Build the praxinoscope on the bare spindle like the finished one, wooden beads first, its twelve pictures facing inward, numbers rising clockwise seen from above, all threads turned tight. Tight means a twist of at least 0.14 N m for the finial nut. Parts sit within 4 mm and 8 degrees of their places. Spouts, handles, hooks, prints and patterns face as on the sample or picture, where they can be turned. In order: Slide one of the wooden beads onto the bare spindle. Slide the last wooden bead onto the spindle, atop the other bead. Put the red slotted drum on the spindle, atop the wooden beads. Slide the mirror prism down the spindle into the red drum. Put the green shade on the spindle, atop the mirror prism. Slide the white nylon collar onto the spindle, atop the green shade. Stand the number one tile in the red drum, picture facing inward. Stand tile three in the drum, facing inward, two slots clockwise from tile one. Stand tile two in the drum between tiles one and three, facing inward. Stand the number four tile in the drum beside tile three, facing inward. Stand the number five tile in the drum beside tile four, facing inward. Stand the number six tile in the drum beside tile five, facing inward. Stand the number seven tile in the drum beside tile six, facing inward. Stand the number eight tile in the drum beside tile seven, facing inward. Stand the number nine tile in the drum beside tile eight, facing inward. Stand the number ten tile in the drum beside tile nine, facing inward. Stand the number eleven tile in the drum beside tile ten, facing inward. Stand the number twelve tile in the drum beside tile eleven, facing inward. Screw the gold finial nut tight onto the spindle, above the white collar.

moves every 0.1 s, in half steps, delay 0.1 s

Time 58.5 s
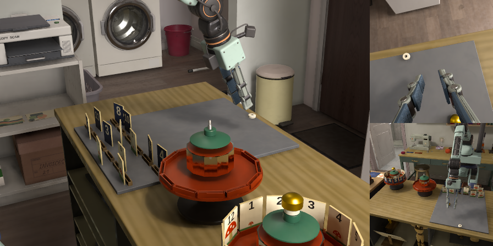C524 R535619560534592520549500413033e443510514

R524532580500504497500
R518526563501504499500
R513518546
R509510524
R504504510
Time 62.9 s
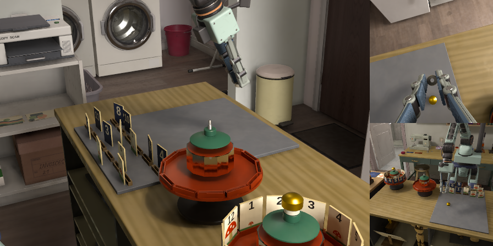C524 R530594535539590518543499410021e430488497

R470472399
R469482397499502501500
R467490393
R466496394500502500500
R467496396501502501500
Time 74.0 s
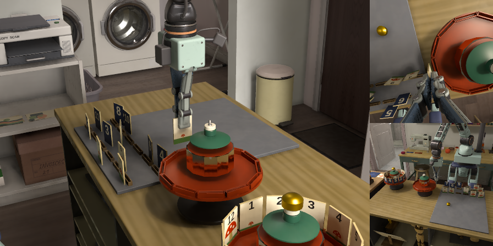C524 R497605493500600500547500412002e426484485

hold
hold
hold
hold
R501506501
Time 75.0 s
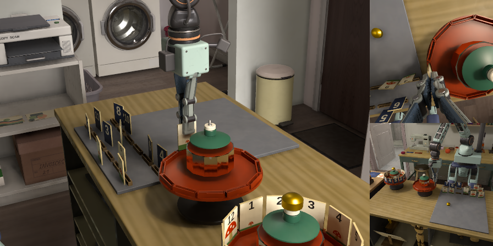C524 R499608492501600499547499412002e428485485

R500512500
R500510500
hold
hold
hold
R500500500500500500510
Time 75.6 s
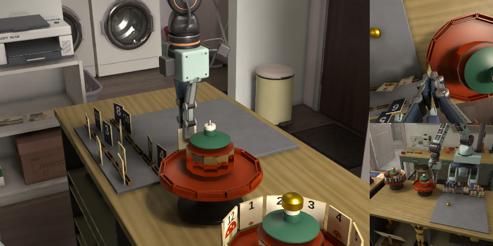C524 R499610492501600499547499412002e429486485

hold
hold
hold
R496494496
R486482491
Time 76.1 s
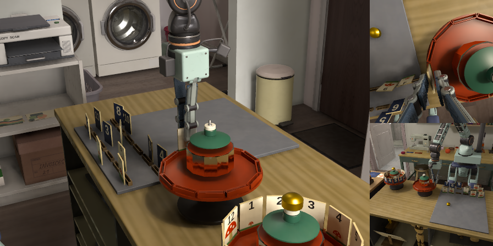C524 R499610492501600499547499412016e429486485

R472464485500496500500
R460446478500488500500
R451444483501478501500
R449456496501468501500
R450474514499462501500
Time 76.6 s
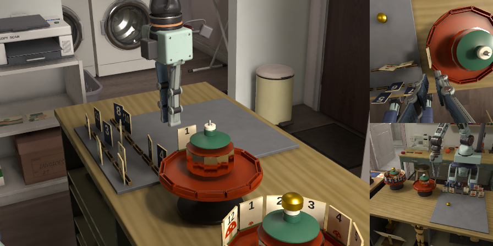C524 R489598488501600500557499418016e419478482

R451492533499462501500
R455508546500462503500
R461518551501460501500
R463522551501462501500
R466524552500462500500
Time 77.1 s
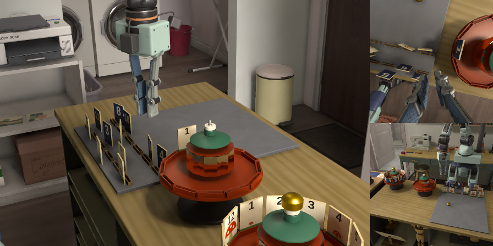C524 R477599498501600500583499444016e410473484

R468522550500462500500
R466524554500462500500
R466524554500462500500
R466524552501462501500
R468524550501462501500
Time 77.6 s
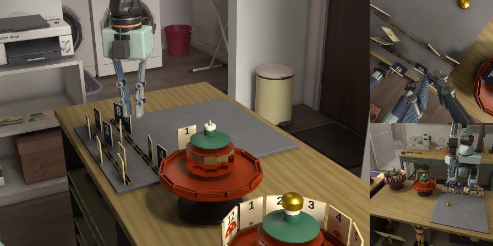C524 R468605513501600500597499477016e410473488

R466524552501462501500e513508507
R468524553500462500500
R466524552500462500500
R466524554500462500500
R466524552500462500500
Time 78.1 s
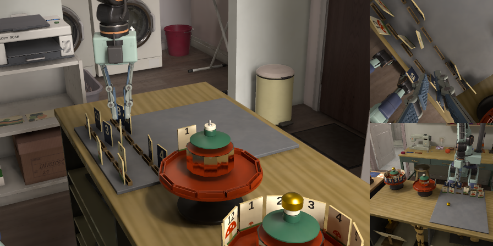C524 R459612527501600500599500513016e413475492

R468524550501462501500
R466524552501462501500
R469522549500464500500
R472520546500468500500
R476516536501474501500
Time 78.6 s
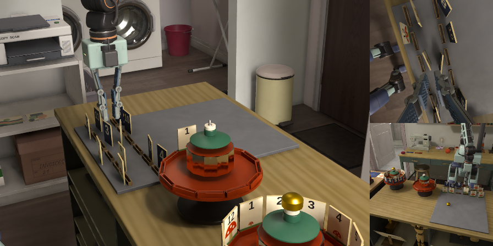C524 R450618541500600499589500546016e417478498

R484512524501482501500
R493506513500490500500
R496502507
hold
hold
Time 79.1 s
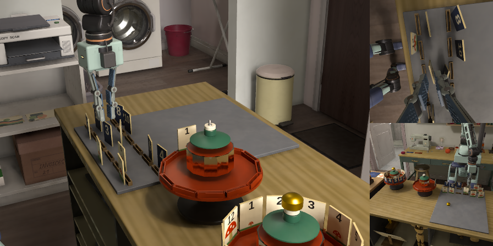C524 R447620546500600499583500556016e419480502

hold
R501514501
R501528501
R501534501
R501532501
R500524500
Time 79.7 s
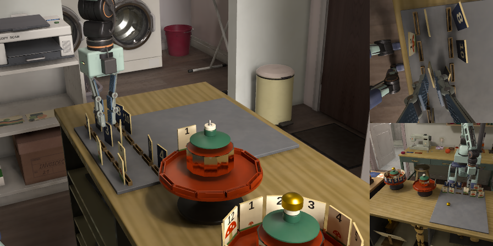C524 R447625546500600500583501556016e422482504

R500518500
hold
hold
R500500500
R500502500501500499484
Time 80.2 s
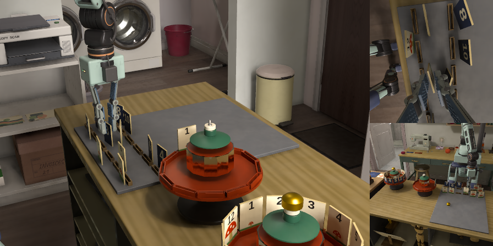C524 R447629546500600500583500556016e424484506

hold
hold
hold
hold
hold
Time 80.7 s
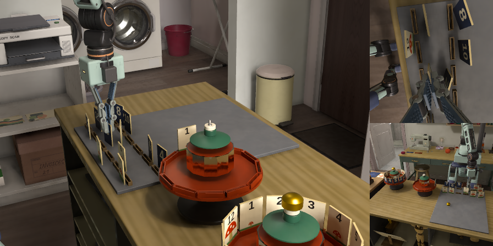C524 R447629546500600500583500556002e424484506

hold
hold
R500482500
R501460499
R509436495500502500500
R516424488499508501500
